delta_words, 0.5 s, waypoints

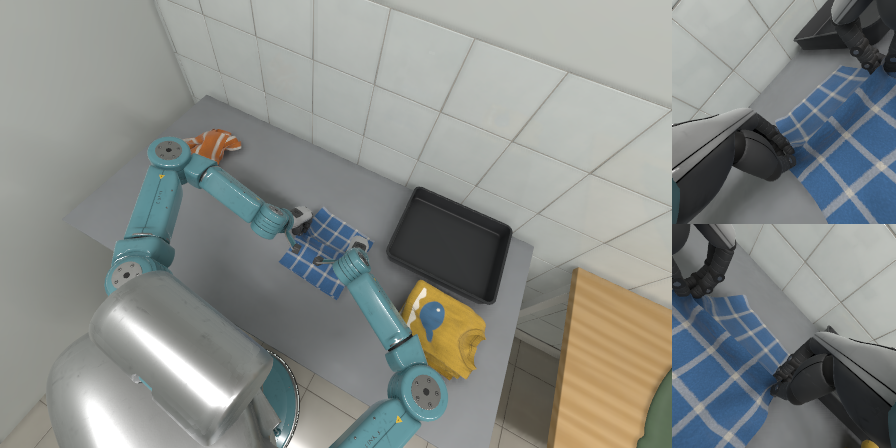R 114 857 346, 0 100 -1, 41 1 91, 0, tips 14 36 125, 21 50 125, 5 51 125. L -45 858 434, -1 100 -1, -56 -1 -83, 0, tips 16 -43 122, 21 -57 125, 5 -54 124. Base. Camera 1692, 6 88 47, 100 -7 0

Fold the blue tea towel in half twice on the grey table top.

R right 3 up 61 away 3 tipnear 1t505531486i497481490m500490495 L right 1 up 62 away 5 tipaway 0t502478490i499518493m500506497 B500501500
